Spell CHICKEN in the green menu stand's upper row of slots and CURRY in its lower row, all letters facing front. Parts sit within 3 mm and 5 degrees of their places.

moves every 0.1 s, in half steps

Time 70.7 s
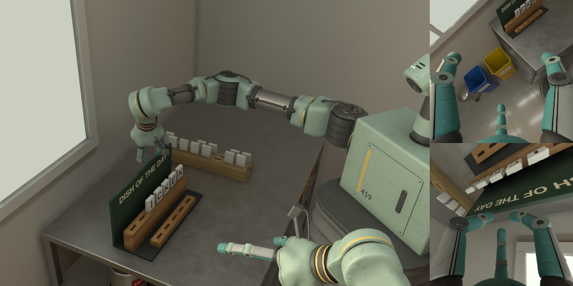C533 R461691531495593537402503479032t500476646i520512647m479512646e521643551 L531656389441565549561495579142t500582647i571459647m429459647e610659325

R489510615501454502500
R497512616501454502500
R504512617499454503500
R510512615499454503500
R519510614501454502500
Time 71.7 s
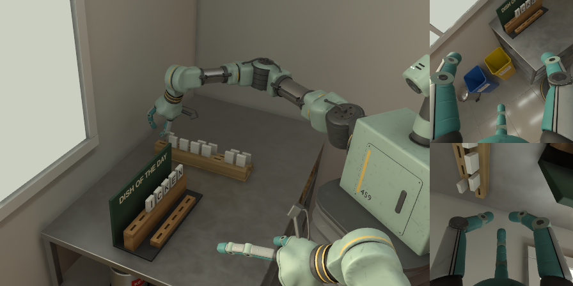C533 R466698582471593524438501422032t500476646i520512647m479512646e553642583 L531656389441564549561495579142t500582647i571459647m429459647e610659325

R537522586501454502500
R531530577501456502500
R528548568501470502500
R525562560
R520560542500494500500
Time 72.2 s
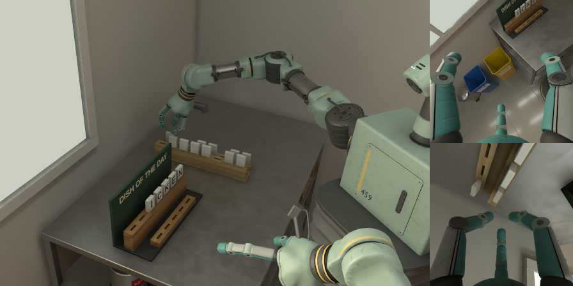C533 R472706597465592515461500408032t500476646i520512647m479512646e563638588 L531656389441564549561495579142t500582647i571459647m429459647e610659325

R513546523500498500500
R506526506
R504512499
hold
hold
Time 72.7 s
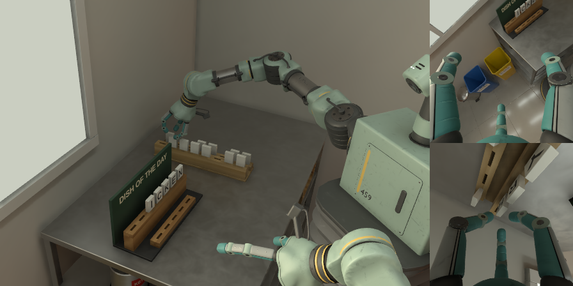C533 R474715602464592515462500408032t500476646i520512647m479512646e563639588 L531656389441564549561495579142t500582647i571459647m429459647e610659325

hold
R503512498
R503526498t500503500i497498500m503498500
R503538498t500504500i496497500m504498500
R504536499i496497500m504498500
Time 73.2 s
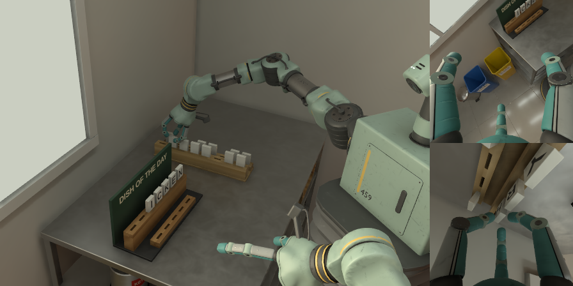C533 R474720602465592515462500408026t500479646i518510647m482511647e561640587 L531656389441565549561495579142t500582647i571459647m429459647e610659325

R504530499t500504501i496497500m504497500
R503520498t500504501i495498500m504497500
R503510498t500504500i495498500m504497500
Rt500506500i495498500m504498500
R502500499t500501500i495497500m505497500
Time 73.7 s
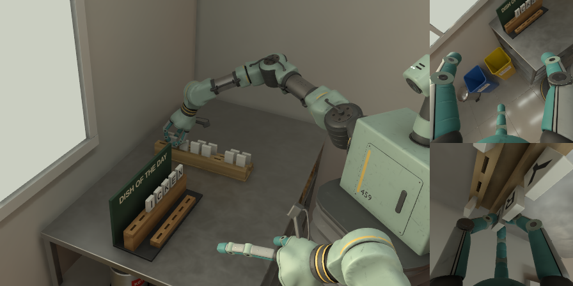C533 R474724602464592515462500408015t500483648i512508647m487508647e560641587 L531656389441564549561495579142t500582647i571459647m429459647e610659325

Ri500499500m505497500
Rm506496499
Rm506496499
Rt500501499m506496499
R504496499m506495499
R504494499t500506498i495497498m505496497
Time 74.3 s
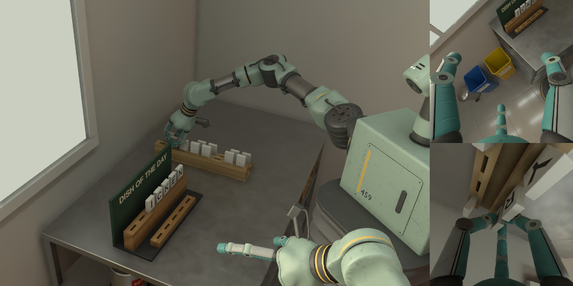C533 R474724601465592515462500408012t500481647i512507647m492506648e560641586 L530656389441565549561495579142t500582647i571459647m429459647e610659325

R504488499t500508497i492495496m506495495
R502478499i493496496
R499466496498502501500i496497497m505494495
R488456474498508501500i498497498
R476450451500514500500i498497499m504494497
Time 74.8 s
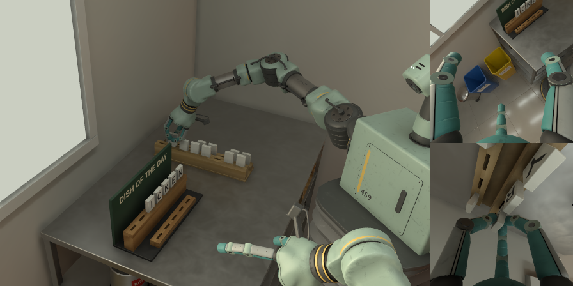C533 R474720601465592515460500408008t500482647i508506645m494506646e561640587 L531656389441565549561495579142t500582647i571459647m429459647e610659325

R465452435499524498500
R460458431499534498500
R456460426498542497500
R453460416498544497500
R447456408498546497500e414530441
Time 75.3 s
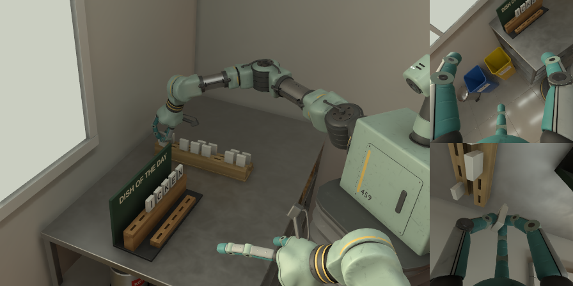C533 R464711585471593522439500421009t500482647i509506646m494506646e551645581 L530656389441565549561495579142t500582647i571459647m429459647e610659325

R445454400498546497500t500508497m503493497e408522429
R447452396499546498500
R451452396499544498500
R460452395498544497500
R470452395498544497500
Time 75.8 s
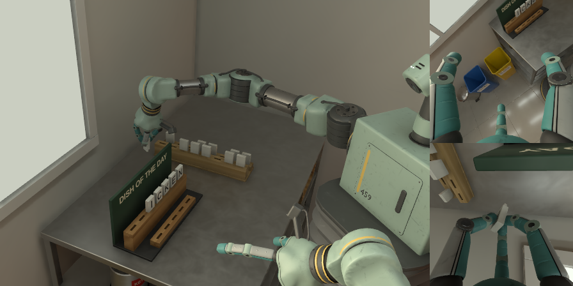C533 R452701563482594528416500446008t500482647i508506646m494506646e531648565 L530656389441565549561495579142t500582647i571459647m429459647e610659325

R481454393498546497500
R491454394499546498500i499497499m502493497
R502454394498546497500
R511452393498544497500
R521454393498544497500t500507497i496497498m505495497
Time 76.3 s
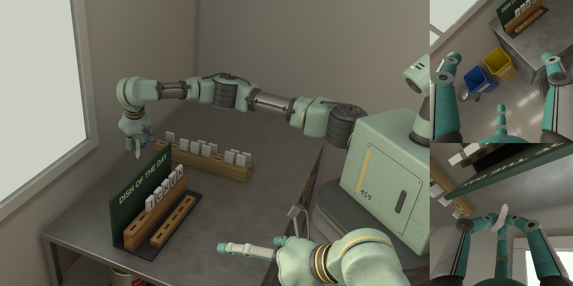C533 R449692539495595530402502478009t500482647i509506646m493506646e518644547 L530656389441565549561495579142t500582647i571459647m429459647e610659325

R530454392498544497500
R540454393496546498500
R547454393496546498500
R551458398498546497500
R549466403498546497500
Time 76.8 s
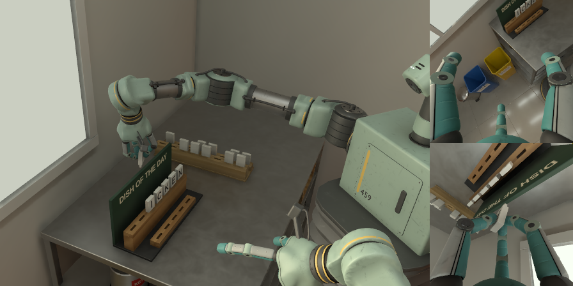C533 R457683515507596528401504512008t500482647i508506646m494506646e514634536 L531656389441565549561495579142t500582647i571459647m429459647e610659325

R543480412498546497500
R537498421496544498500
R527526432498536497500
R517554441498526497500
R503586460499516498500
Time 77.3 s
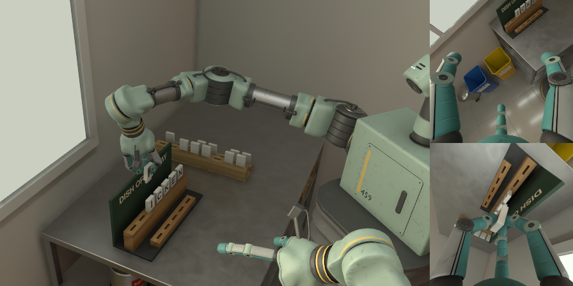C533 R464685498517596523409506541008t500482647i508506646m494506646e511630527 L531656389441564549561495579142t500582647i571459647m429459647e610659325

R491606479
R483614496
R480606506
R484580508
R492552505
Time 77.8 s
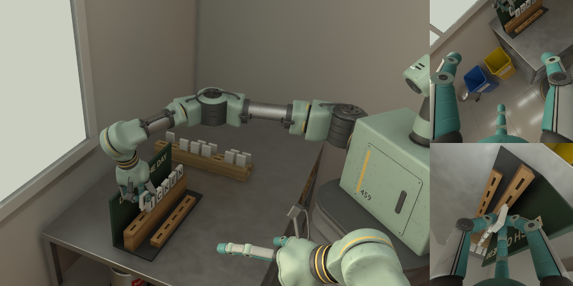C533 R460708496518596522410507544008t500482647i508506646m494506646e509644521 L530656389441565549561495579142t500582647i571459647m429459647e610659325

R498526504
R501510502
hold
hold
hold
R503500501498500501500
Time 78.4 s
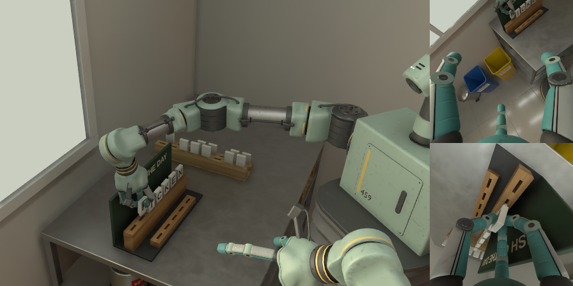C533 R459712496518596522410507544008t500482647i508506646m494506646e509647521 L531656389441564549561495579142t500582647i571459647m429459647e610659325

R503504501496500501500
R500508500494500502500
R500510500492500503500
R499510503492500503500
R502510503492500503500
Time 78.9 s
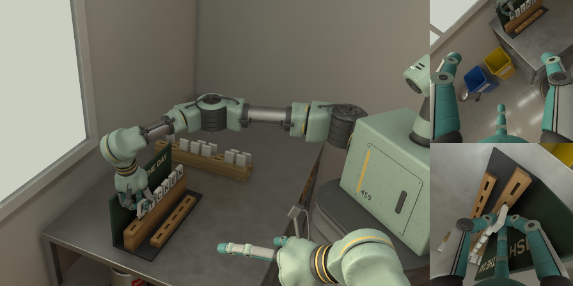C533 R459715497516597517410508543008t500482647i508506646m494506646e510648523 L531656389441564549561495579142t500582647i571459647m429459647e610659325

R504508502492500503500
R505506504492500503500
R507504507497500502500
R506504506503500498500
R503506498513500494500
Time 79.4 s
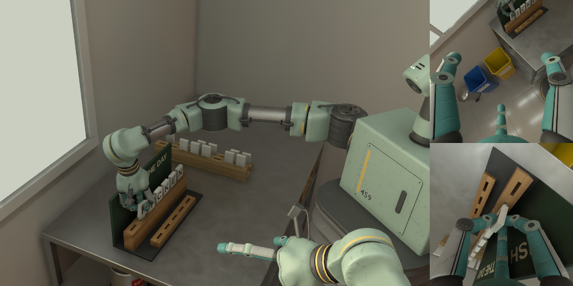C533 R459716497515598514410508543008t500482647i508506646m494506646e510650525 L531656389441564549561495579142t500582647i571459647m429459647e610659325

R499506491521500491500
R500506488521500491500
R500506488516500495500
R503506493509500496500
R502504496504500499500
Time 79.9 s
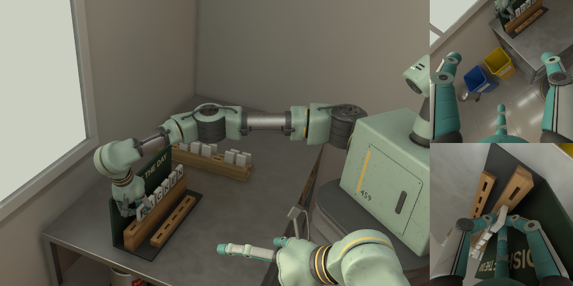C533 R458719496521594526411508544008t500482647i508506646m494506646e508651513 L530656389441564549561495579142t500582647i571459647m429459647e610659325

R504502499
hold
hold
R503500501
hold
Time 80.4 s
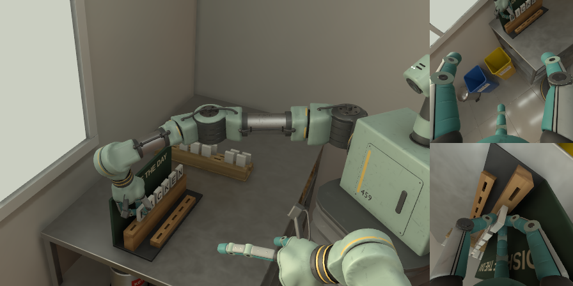C533 R458719496521594527411507544008t500482647i508506646m494506646e508652512 L531656389441564549561495579142t500582647i571459647m429459647e610659325

hold
R504498499t500503499i499498499m503497498
Rt500501500i500500501m501500500
R504496499t500499500i501501500m499501500
R504492499t500497500i503501500m497501500
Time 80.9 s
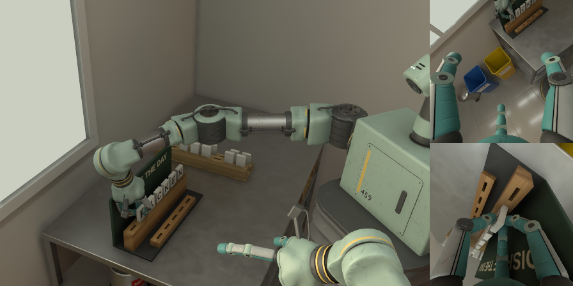C533 R458719495521594527411508544011t500481648i508507646m493507647e508652512 L531656389441564549561495579142t500582647i571459647m429459647e610659325

R506478501t500496500i504502500m496502500
R507460500500498500500t500493499i509504500m489505500
R517440504500490500500t500496499m490504500
R528430510498478501500t500501499i505502500m493502500
R542430528499468503500t500501500i506502501m494502500
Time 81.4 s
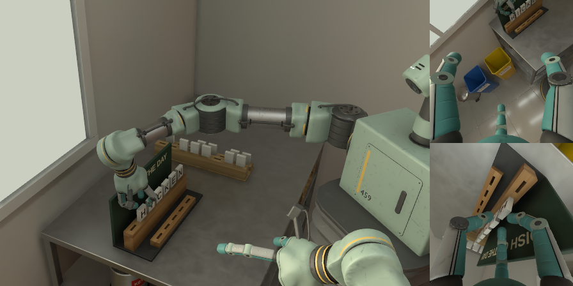C533 R461709496518594528407507536027t500476647i517511646m483511647e508646517 L531656389441564549561495579142t500582647i571459647m429459647e610659325

R554442543499460503500
R559460554499458503500t500499500m497501500
R558474560500456500500
R559486564500456500500
R560492571500456500500
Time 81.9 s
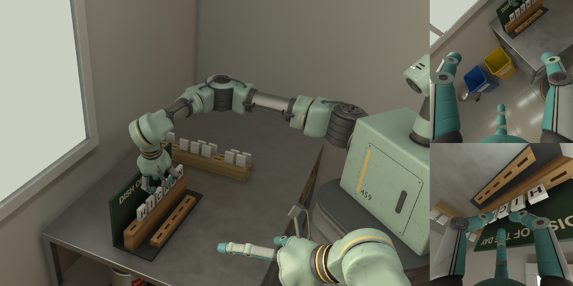C533 R473702509506595532400505504032t500476647i521512647m479512647e515641540 L531656389441564549561495579142t500582647i571459647m429459647e610659325

R565498577498456501500
R569502584498456501500
R572504589499458503500
R573504591501458502500
R572504592501456502500
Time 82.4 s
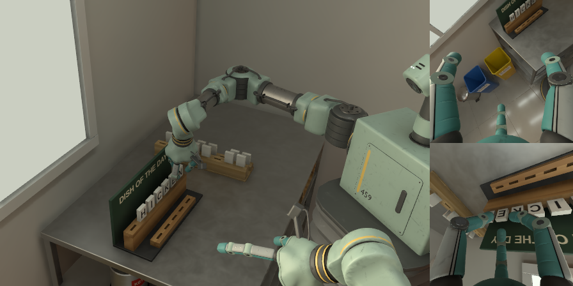C533 R486703526495595532403504474032t500476647i521512647m479512647e530643564 L531656389441564549561495579142t500582647i571459647m429459647e610659325

R571506590500456500500
R571506590498456501500
R572504589499458503500
R573504591499456503500
R573504591501456502500
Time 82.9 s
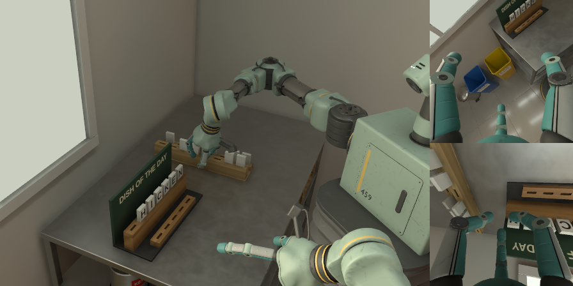C533 R503705548482595527420502441032t500476647i521512647m479512647e555643584 L531656389441564549561495579142t500582647i571459647m429459647e610659325

R572504592501456502500
R569506588501456502500
R566506583499456503500
R563508578498456501500e636506526
R556510571498454501500e628518517
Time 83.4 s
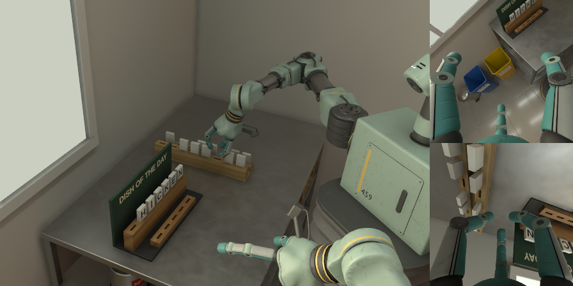C533 R517707567473594519444500417032t500476647i521512647m479512647e588641595 L531656389441564549561495579142t500582647i571459647m429459647e610659325

R551514564499456503500e616528506 Le498500501
R548522562501466502500e604530502
R548528559501476502500e585526495
R537532545e556522495
R523528528e530522495
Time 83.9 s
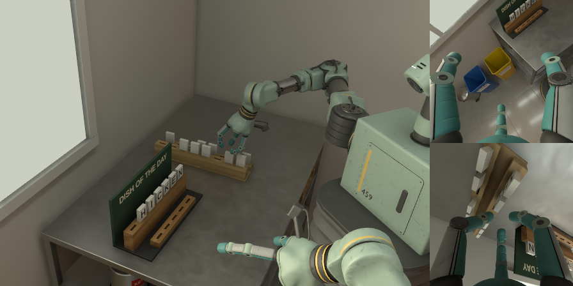C533 R527713579468594513462500408032t500476647i521512647m479512647e610647594 L531656389441564549561495579142t500582647i571459647m429459647e610659325

R510520512
hold
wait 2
R503496498
hold
hold
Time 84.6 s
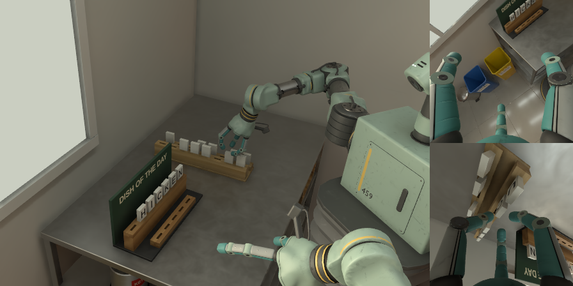C533 R527715580469594513462500408032t500476647i521512647m479512647e612649594 L531656389441565549561495579142t500582647i571459647m429459647e610659325

hold
hold
R502498499
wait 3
R502508499
R502522499t500504500i496498500m503498500
R502532499t500505500i496497500m504497500
R503536501t500505500i495497500
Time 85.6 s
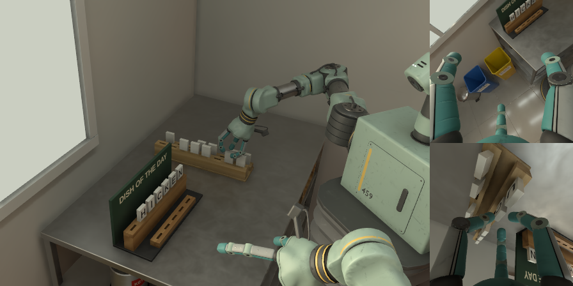C533 R527719580469594513462500408027t500479647i518511647m481511647e611650594 L531656389441564549561495579142t500582647i571459647m429459647e610659325

R503530501t500505500i495497500m504497500e494520499
R504520499t500505500i495497500m504498500
R503510498t500505500i495497500m505498500
Rt500499500i498498500m501500500
Rt500504498i497497498m504497498
